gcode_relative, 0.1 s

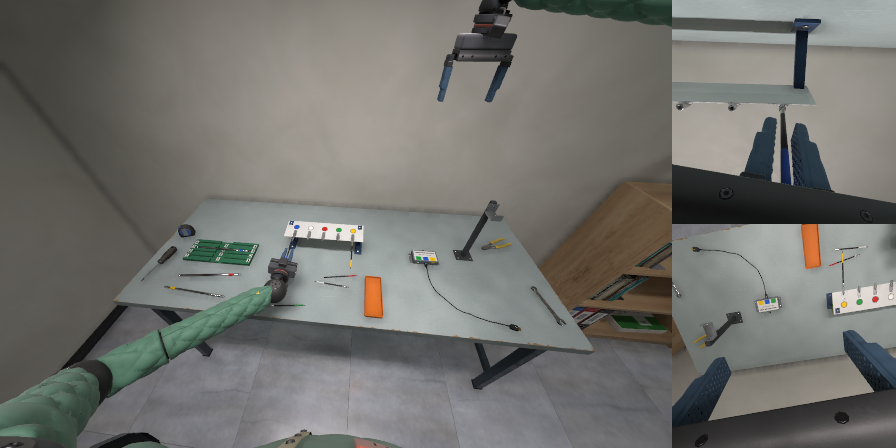R 800 -297 742, 0 0 -100, 0 100 0, 110. L 800 244 118, 100 -4 -9, 6 98 20, 16. Camera 148 3 880, 74 3 -67, 4 -100 0

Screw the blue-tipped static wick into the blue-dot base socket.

T2 G91 G1 X-0.1 Y-0.5 Z0.3 A-12.4 B0.8 C-0.1 S16.4
